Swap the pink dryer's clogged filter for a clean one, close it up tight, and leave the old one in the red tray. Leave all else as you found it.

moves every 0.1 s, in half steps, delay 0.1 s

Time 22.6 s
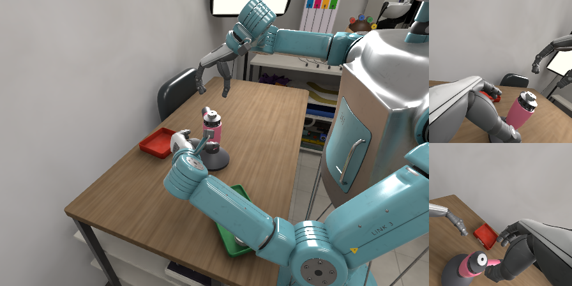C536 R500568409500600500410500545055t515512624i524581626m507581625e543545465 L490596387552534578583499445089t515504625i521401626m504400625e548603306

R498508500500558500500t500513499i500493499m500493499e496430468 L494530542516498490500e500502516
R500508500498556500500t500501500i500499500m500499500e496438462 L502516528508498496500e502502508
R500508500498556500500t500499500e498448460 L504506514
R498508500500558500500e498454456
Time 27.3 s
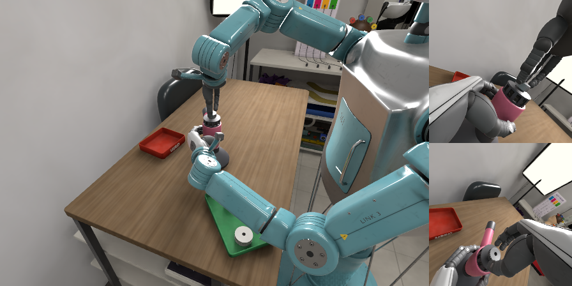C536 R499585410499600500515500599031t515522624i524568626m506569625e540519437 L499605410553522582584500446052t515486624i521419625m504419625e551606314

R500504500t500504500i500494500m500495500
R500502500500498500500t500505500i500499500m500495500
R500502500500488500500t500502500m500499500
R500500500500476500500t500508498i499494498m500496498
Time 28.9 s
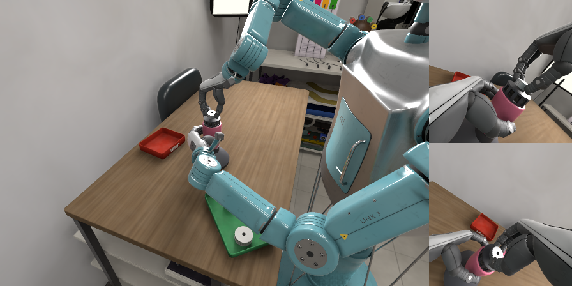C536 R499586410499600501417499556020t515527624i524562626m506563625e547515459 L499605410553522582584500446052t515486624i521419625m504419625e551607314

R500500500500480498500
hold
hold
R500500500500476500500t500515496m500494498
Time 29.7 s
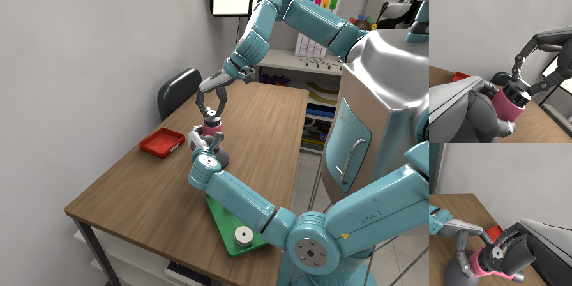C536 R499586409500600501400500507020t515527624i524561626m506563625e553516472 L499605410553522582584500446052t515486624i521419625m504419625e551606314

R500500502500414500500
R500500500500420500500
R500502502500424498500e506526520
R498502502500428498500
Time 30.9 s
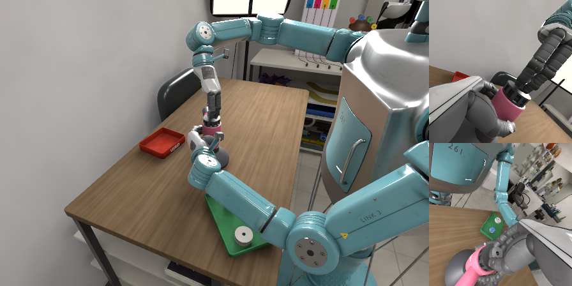C536 R499586410499600500533501406020t516528625i524562626m506563625e546538470 L499605410553522582584500446052t515486624i521419625m504419625e551606315

R500502500502404498500
R500502500502428498500
R500500500502462500500
hold
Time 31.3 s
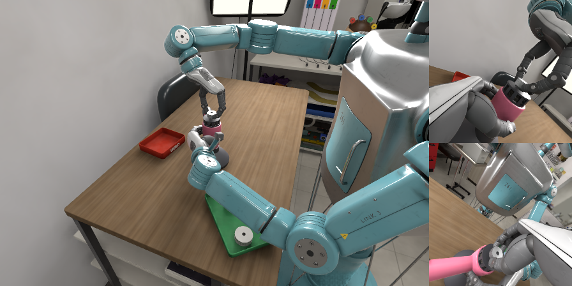C536 R499586410500600499586500449020t515527624i524562626m506563625e538540450 L499605410553522582584500446052t515486624i521419625m504419625e551606315

R500500500504498500500
hold
Rt500510498i499493498m500496499
Rt500506499i499496499m500498499
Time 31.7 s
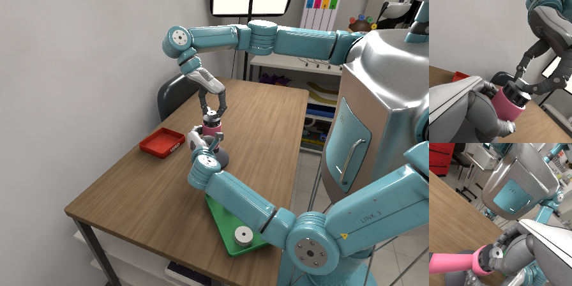C536 R499586410500600500589500454020t515527624i524562626m506563625e537539448 L499605410553522582584500446052t515486624i521419625m504419625e551606314

R498500500t500501500i500499500m500499500
Rt500499500i500501500m500501500
Ri500501500m500501500
R498502500500508500500t500498500i500502500m500502500
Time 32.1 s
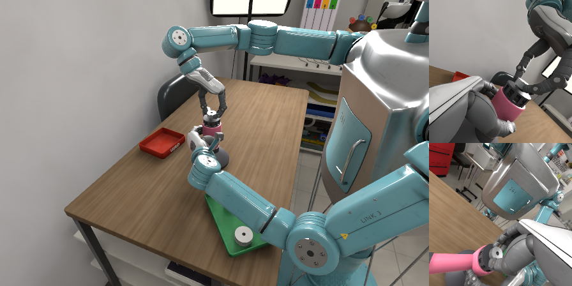C536 R499586409500600500589500454022t515526625i524563626m506564626e537539448 L499605410553522582584500446052t515486624i521419625m504419625e551606314

R498502500500530500500t500498500i500502500m500502500e508494530
R500502500500556502500t500494499i500509499m500508499
R500500500500586502500t500492500i500513499m500509500
R500500502498608500500t500495500i499511499e547492612
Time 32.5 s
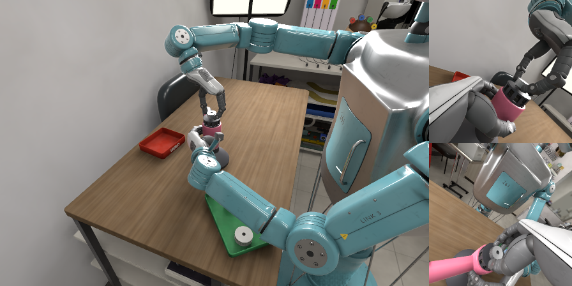C536 R499586409499600501577501436028t515524624i525567626m506567626e539539455 L499605410553522582584500446052t515486624i521419625m504419625e551606314

R500500502498616500500i499504500
R502498500498616502500m500501500
R502498498498608502500i500498500e559464574
R500498500496600502500
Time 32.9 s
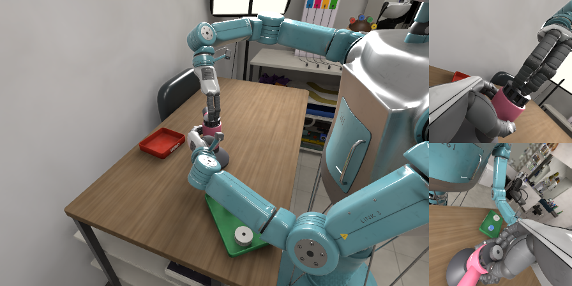C536 R499586410499600502506502400042t515518624i524576625m506574626e550536476 L499605410553522582584500446052t515486624i521419625m504419625e551606314

R500500500496590502500e538434526
R502500498496578500500
R500498498498572500500
R500500500498572500500
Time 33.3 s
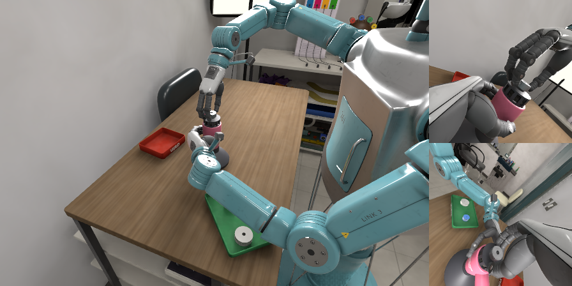C536 R499586409499600501443500418041t515518624i524575625m506575626e558523482 L499605410553522582584500446052t515486624i521419625m504419625e551605315

R500498500498572500500e500478486
R500498500498572500500e488516494
R498500500500578500500e476524486
R498498500500596500500
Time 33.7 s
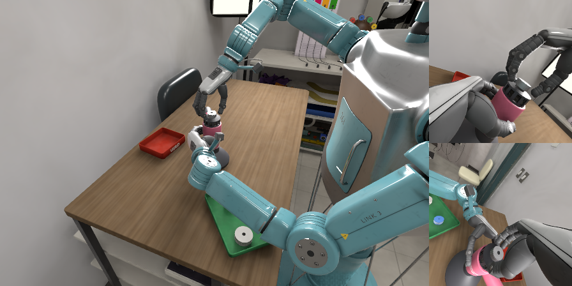C536 R499586409500600500410500457041t515518624i524575625m506575626e558518480 L499605410553521582584500446052t515486624i521419625m504419625e551606314

R498500498500610502500
R498500498500618502500
R498500500500618502500e453488402
R500500500500618500500
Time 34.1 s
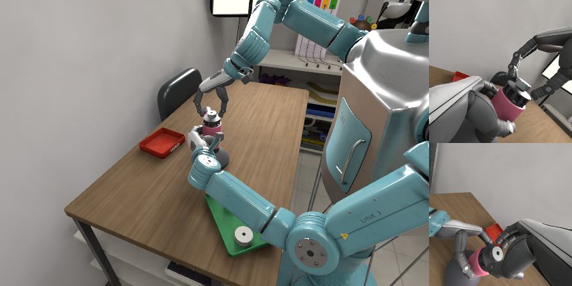C536 R499586409500600500405500532041t515518624i524575625m506575626e550517467 L499605410553522582584500446052t515486624i521419625m504419625e551606314

R502502500500620500500e467496398
R502502500500620500500
R500498498500612500500e477518420
R502500498500594500500
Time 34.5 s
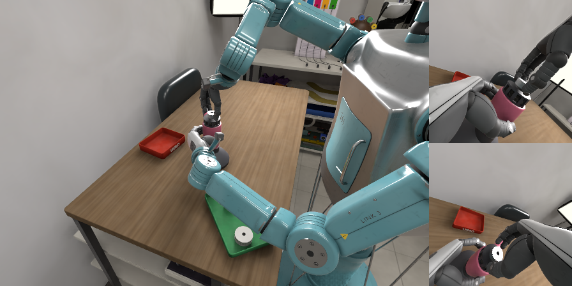C536 R499586410499600500464499593041t515518624i524575625m506575626e542518447 L499605410553522582584500446052t515486624i521419625m504419625e551606314

R502502500500568500500e492508452
R500502500500536500500
hold
hold
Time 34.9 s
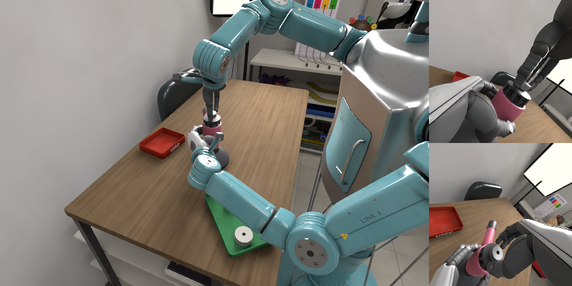C536 R499586409500600500515500599041t515518624i524575625m506575626e540520437 L499605410553522582584500446052t515486624i521419625m504419625e551606314

R500498502t500501500i500499500m500498500
Rt500505500i500495500m500494500
R498500502498500500500
Rt500505500i500495500m500494500
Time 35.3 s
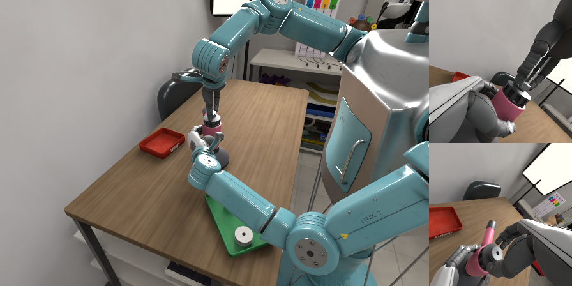C536 R499586410500600500515500599038t515520624i524574625m506573626e540520437 L499605410553522582584500446052t515486624i521419625m504419625e551606314

Rt500504500i500495500m500494500
Rt500504500i500495500m500494500
Rt500504500i500495500m500494500
R500502500500496500500t500505500i500495500m500499499
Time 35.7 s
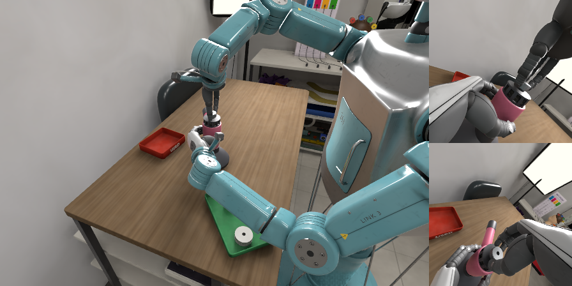C536 R499586410500600500515500599026t515525624i524567625m506565626e540520437 L499605410553522582584500446052t515486624i521419625m504419625e551606314

R500502500500476500500t500500499i500495500
R500500500500450500500i500495500e510476520
R500500500500420500500t500506499i499499499m500496499
R500500500500396500500t501512498i499497499m500494499
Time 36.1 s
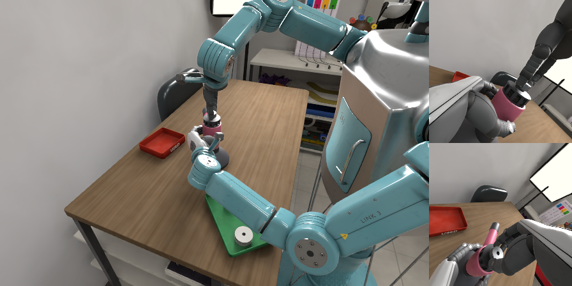C536 R499586410500600500497500600023t515525624i524563626m506565625e541518440 L499605410553522582584500446052t515486624i521419625m504419625e551606314

R500500500500384500500t501516497i499496498m500492498e529474580
R500500500500382500500i499494498
R500500500500384500500e539494598
R500500502500384500500
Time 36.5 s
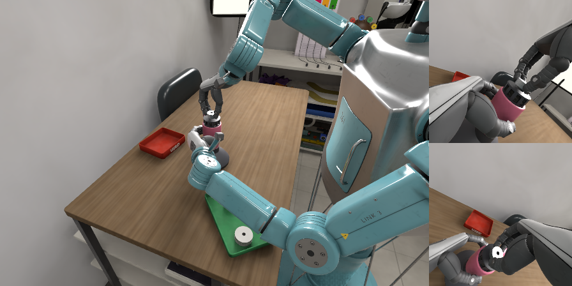C536 R499586410500600500425500566020t516528624i524563625m506563625e547512455 L499605410553522582584500446052t515486624i521419625m504419625e551606314

R500500502500382500500e547516598
R500500502500386500500
R500500502500400500500e536516560
R498502502500416500500
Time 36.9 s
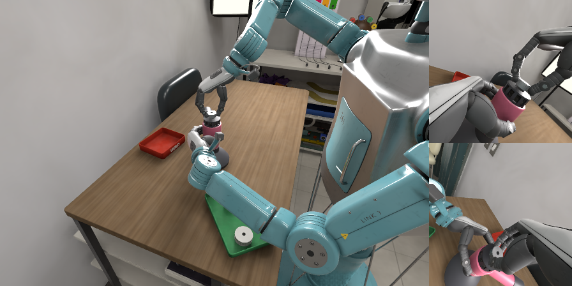C536 R499586409500600500401500486020t516528624i524563625m506563626e556515475 L499605410553522582584500446052t515486624i521419625m504419625e551606314

R498502500498424500500
R498500502498426498500
R498500502500426500500e492560522
R498502500500426500500
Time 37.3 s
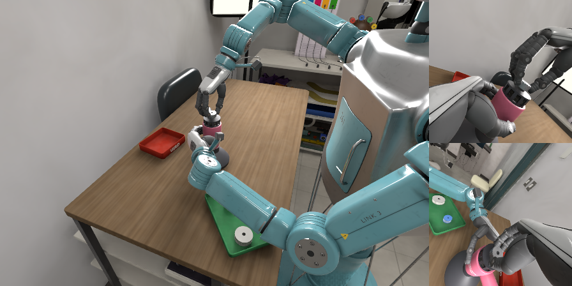C536 R499586409500600500425500433020t516528624i524563625m506563626e559521482 L499605410553522582584500446052t515486624i521419625m504419625e551606314

R498502502502420500500t498513497
R498502502502410500500
R498502500500402500500
R498502500500394500500e446536434
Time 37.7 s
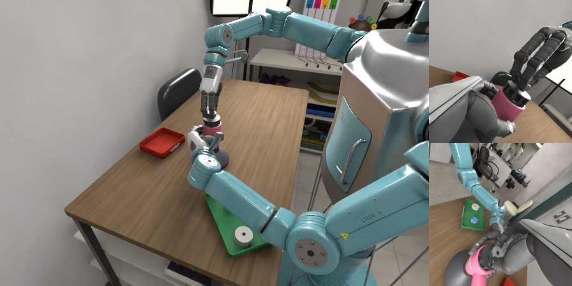C536 R499586409500600500475500403020t516528625i524563625m506563626e554534482 L499605410553522582584500446052t515486624i521419625m504419625e551606314

R500502500502386500500
R500502500502382500500e439512390
R500500500502386500500
R500500500502402500500
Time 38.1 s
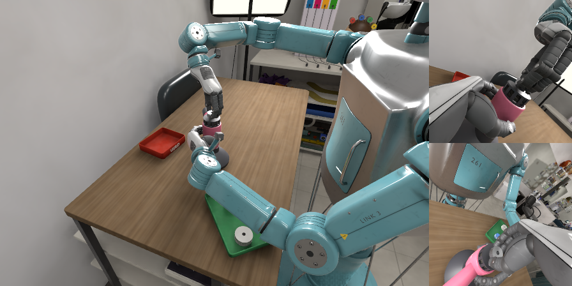C536 R499586410500600499553499415020t516528625i524563625m506563626e543540465 L499605410553522582584500446052t515486624i521419625m504419625e551606314

R500500500504428500500
R500500500504462500500
hold
hold
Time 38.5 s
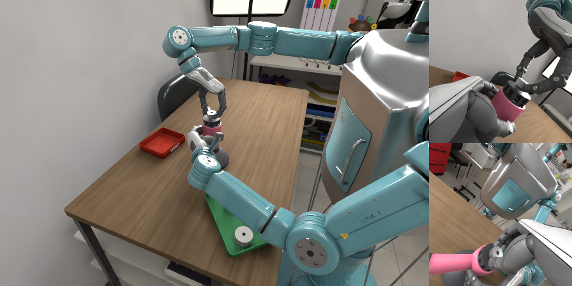C536 R499585410500600499589499454020t516528625i524563625m506563626e537540449 L499605410553522582584500446052t515486624i521419625m504419625e551606314

Rt498512497i499495499m500493497
Rt499505499i500498500m500497499
Rt500499500i500501500m500501500
R500502498500502500500
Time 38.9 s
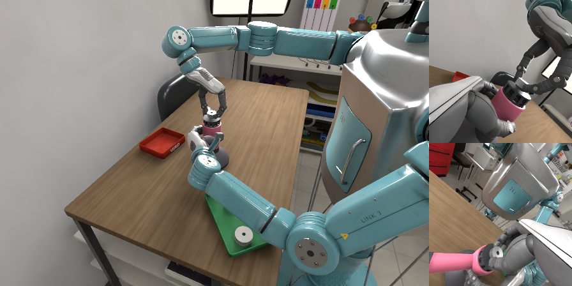C536 R499585410500600500589500454021t515528625i524564625m506564626e537540448 L499605410553522582584500446052t515486624i521419625m504419625e551606314

R500502498500524500500t500498500i500502500m500501500e506496524
R500502500500550500500t500498500i500502500m500502500
R500500502500580500500t500496500i500504500m500504500
R500502502500604500500t500492500i500510500m500510500e543496610
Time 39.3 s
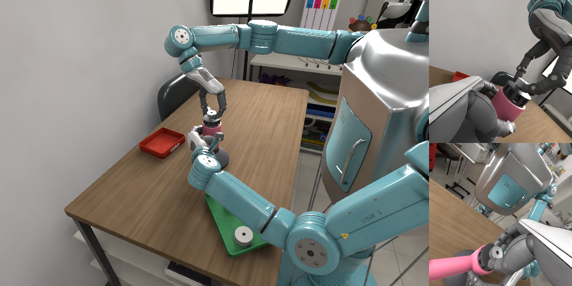C536 R499586409500600500579500439025t516525625i524566625m506565626e539540453 L499605410553522582584500446052t515486624i521419625m504419625e551606314

R500500502498616500500t500494500i500508500
R500498500498618500500e563476602
R500498500498614500500
R502498500498608502500e554448558
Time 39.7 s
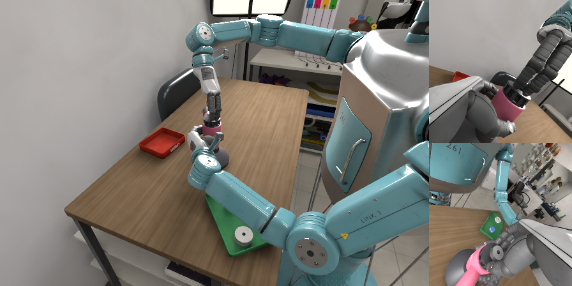C536 R499586410500600501511501401041t516519625i524574625m506575626e549537475 L499605410553522582584500446052t515486624i521419625m504419625e551606314

R502500500498596502500
R500498498498584500500e530434510
R500498498498576500500
R500498500498574500500
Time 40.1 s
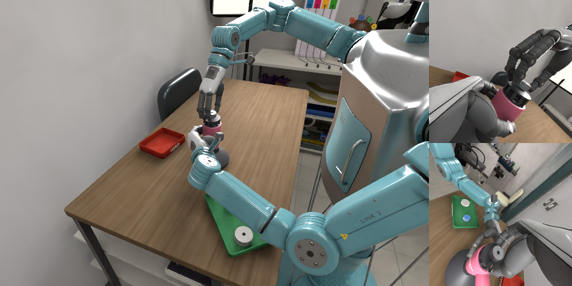C536 R499586410500600501443501418041t516519625i524575625m506575626e558525483 L499605410553522582584500446052t515486624i521419625m504419625e551606314

R500500500498574500500e500480490
R500500500498574500500e488506490
R498500500500582500500
R498498498500596500500
